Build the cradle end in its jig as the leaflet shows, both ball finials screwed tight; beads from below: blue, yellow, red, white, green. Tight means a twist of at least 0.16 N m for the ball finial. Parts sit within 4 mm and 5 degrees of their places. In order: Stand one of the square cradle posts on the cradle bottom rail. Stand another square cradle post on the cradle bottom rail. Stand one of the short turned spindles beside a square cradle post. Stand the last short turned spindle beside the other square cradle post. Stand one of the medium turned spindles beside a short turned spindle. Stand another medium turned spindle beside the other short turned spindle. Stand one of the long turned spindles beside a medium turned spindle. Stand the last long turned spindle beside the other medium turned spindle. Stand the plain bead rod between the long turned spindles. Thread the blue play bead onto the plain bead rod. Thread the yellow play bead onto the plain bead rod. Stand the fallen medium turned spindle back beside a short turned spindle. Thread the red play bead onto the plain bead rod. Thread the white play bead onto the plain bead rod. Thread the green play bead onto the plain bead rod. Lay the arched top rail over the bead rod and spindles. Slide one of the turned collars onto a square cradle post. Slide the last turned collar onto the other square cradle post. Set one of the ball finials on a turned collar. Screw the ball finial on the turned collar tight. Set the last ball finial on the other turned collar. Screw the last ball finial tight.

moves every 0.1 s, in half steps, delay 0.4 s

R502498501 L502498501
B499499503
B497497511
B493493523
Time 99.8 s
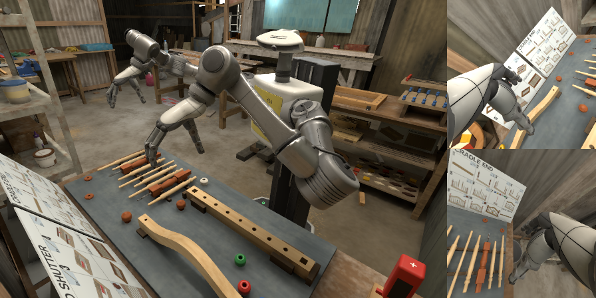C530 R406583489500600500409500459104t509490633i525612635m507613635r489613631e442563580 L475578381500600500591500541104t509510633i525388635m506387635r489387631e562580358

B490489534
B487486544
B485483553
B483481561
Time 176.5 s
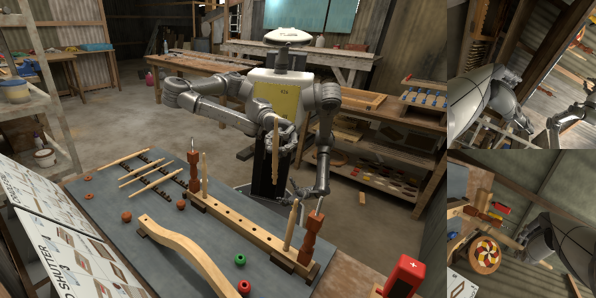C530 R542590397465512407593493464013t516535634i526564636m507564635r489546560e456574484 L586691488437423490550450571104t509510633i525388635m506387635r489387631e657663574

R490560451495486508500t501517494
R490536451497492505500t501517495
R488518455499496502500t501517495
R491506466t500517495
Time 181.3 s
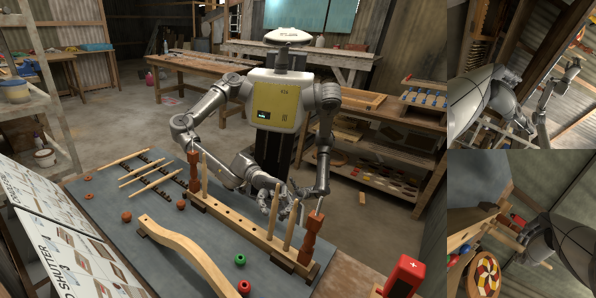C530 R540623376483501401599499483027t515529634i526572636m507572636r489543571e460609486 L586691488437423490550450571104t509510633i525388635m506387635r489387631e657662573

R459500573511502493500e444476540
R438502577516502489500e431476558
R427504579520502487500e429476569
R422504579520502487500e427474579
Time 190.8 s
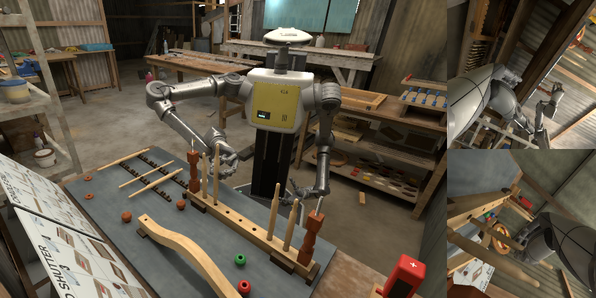C530 R500615412459500409591501459013t516535634i526564636m507565636r489546561e430582513 L586691488437423490550450571104t509510633i525388635m506387635r489387631e657662573

Rt498516495
Rt498516495
R502498501499500497500t498516495
R500500500t498516495e501500494
R500504500499500497500t498516495
R500506500499500497500t498516495
R500508500499500497500t498516495
R500508500t498516495
R502508501t498516495
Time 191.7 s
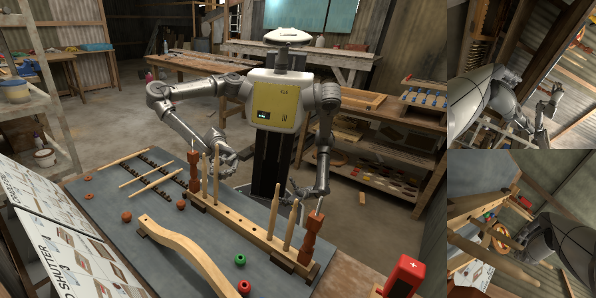C530 R500616412459501409591499459013t516535634i526564636m507565636r489546561e430582512 L586691488437423490550450571104t509510633i525388635m506387635r489387631e657662573

R502508501t498516495
R502508501t498516495
R501508503t498516495
R501508503t498516495
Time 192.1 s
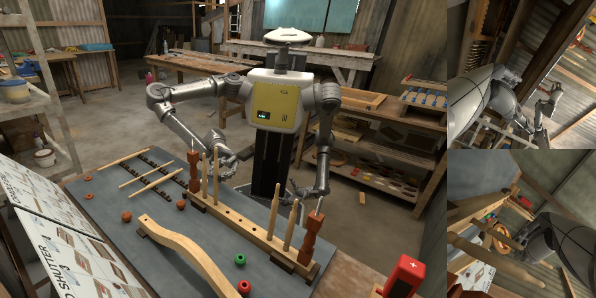C530 R499618411459501409591498459013t516535634i526564636m507565636r489546561e431584512 L586691488437423490550450571104t509510633i525388635m506387635r489387631e657662573

R502510501t498516495
R502510501t498516495
R502508501t498516495
R502506501t498516495
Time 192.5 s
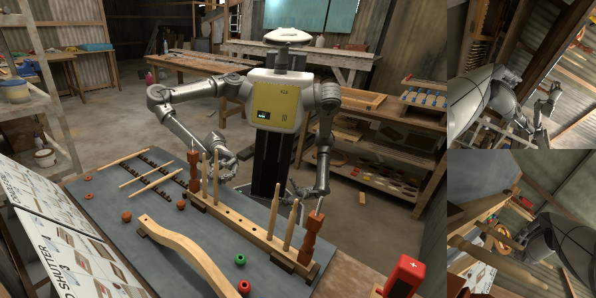C530 R499620411459501409591498459013t516535634i526564636m507565636r489546561e431586512 L586691488437423490550450571104t509510633i525388635m506387635r489387631e657662573

R502506501t498516495
R501504503t499508498i499495499m500496499
R501502503t500501500i500500501m500499500
Rt500499500i500501500m500501500
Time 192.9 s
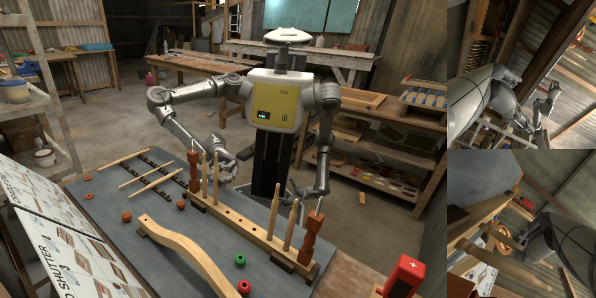C530 R499622411459501409591498459013t516535634i526564636m507565636r489546561e431588512 L586691488437423490550450571104t509510633i525388635m506387635r489387631e657662573

hold
Rt500500499i500501499m500501499
Rt500499500i500501500m500501500
R502498501t499496500i500505500m500505500
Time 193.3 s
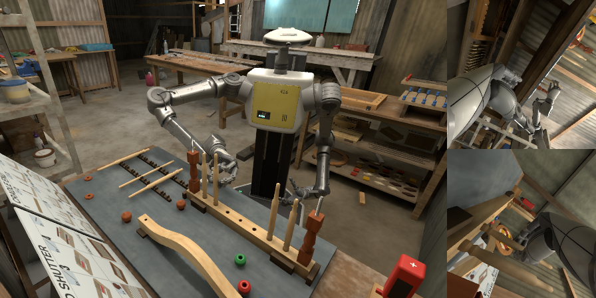C530 R499623412459501409591497459016t516533634i526565637m508565636r489546561e431589512 L586691488437423490550450571104t509510633i525388635m506387635r489387631e657662573

Rt499494500i500507500m500506500r500498505
Rt499496500r500499506
Rt500499500m499502500r500499506
Rt500501500i499500499r500499506
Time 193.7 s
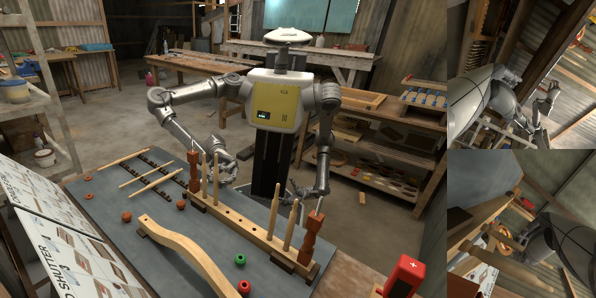C530 R499623411459501409591498459020t515532634i526567636m507568636r489546561e431589512 L586691488437423490550450571104t509510633i525388635m506387635r489387631e657662573

hold
Rt500501500
hold
Rr500500501
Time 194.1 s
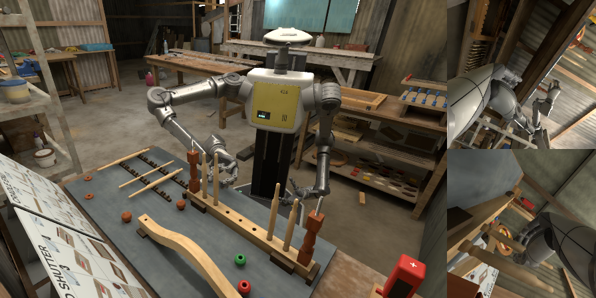C530 R499623411459501409591498459028t515528634i526572636m507572636r489544568e431589512 L586691488437423490550450571104t509510633i525388635m506387635r489387631e657662573

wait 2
R504498509e501496498
R509498520e501494498
R515498536501500498500
R518498547504500498500
R509502550509500494500
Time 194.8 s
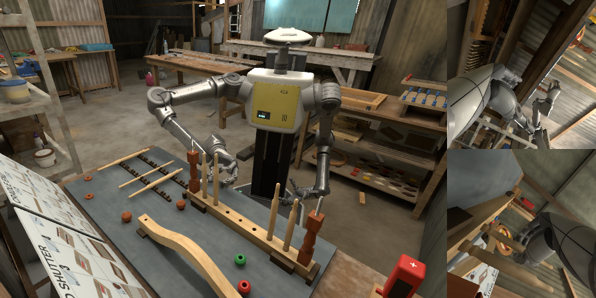C530 R499623412459501409591498459027t515529634i525572635m507572636r489544571e431588512 L586691488437423490550450571104t509510633i525388635m506387635r489387631e657662573

R495508546515500488500
R483512542522500481500
R477512537527500476500e479474546
R472514537529500476500e477468552 Le498502499
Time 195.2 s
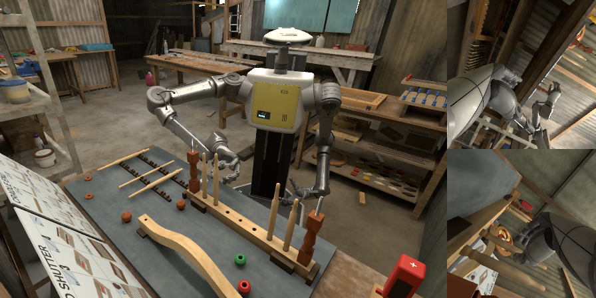C530 R502623420459504409591497459027t515529634i525572635m507572636r489544571e429588515 L586691488437423490550450571104t509510633i525388635m506387635r489387631e657662573

R472516537529500476500e478472554
R472516537529498476500e480472558
R471512536528498475500
R471516536528500475500
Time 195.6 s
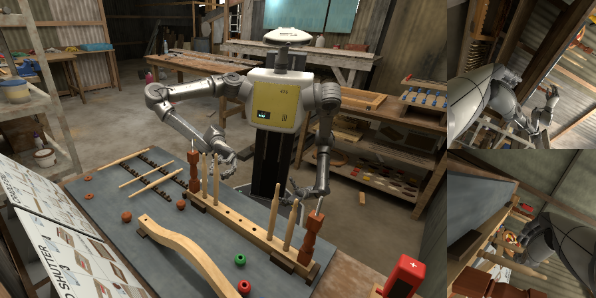C530 R498627428462525411590490458027t515529634i525572635m507572636r489544571e424583525 L586691488437423490550450571104t509510633i525388635m506387635r489387631e656662573

R472516534529500476500
R468514532529498476500
R460512529528498478500
R450510523528500478500
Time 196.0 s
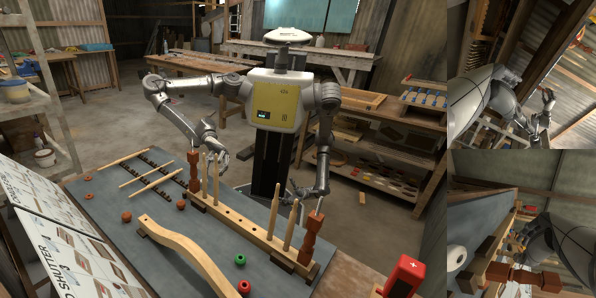C530 R492632437470550419588483456027t515529634i525572635m507572636r489544571e420578538 L586691488437423490550450571104t509510633i525388635m506387635r489387631e656662573

R442508518529500476500
R430504510529500476500
R419500506529500476500
R414498502529500476500
